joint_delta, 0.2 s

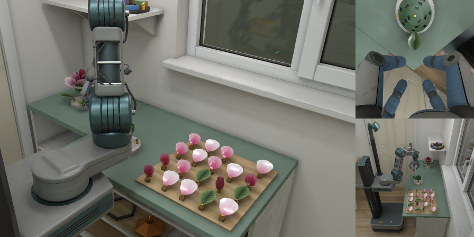R joints 9 -54 9 112 -17 57 -121, 419 256 208, -11 11 -99, -99 0 11, 53, tips 0 -36 157, 36 0 157, 0 36 157, -36 0 157. Torso joints 578. Base. Camera -369 -664 771, 73 51 -47, 59 -81 4

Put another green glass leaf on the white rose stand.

R499502501498505504505499t500500500i500500500m500500500r500500500 B500500500
